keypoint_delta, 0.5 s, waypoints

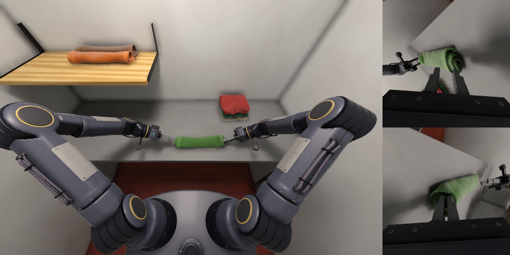R 193 626 391, -83 56 0, -54 -80 -24, 5. L -120 598 388, 83 56 5, -49 67 56, 26. Base. Head 0 52. Camera 1467, 0 79 61, 100 0 0

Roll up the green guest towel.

R500500500498496499503503501 L502487497514478531486526471 B500500500 E501499
